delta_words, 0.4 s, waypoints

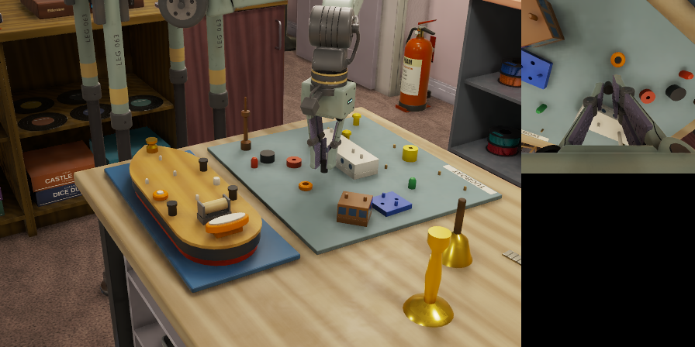R 120 527 1089, 0 100 0, -85 0 52, 14. Base. Camera 587, 0 46 89, 100 0 0

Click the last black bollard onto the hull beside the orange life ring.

R left 153 up 47 near 42 tipaway 0 close 6 B500500500
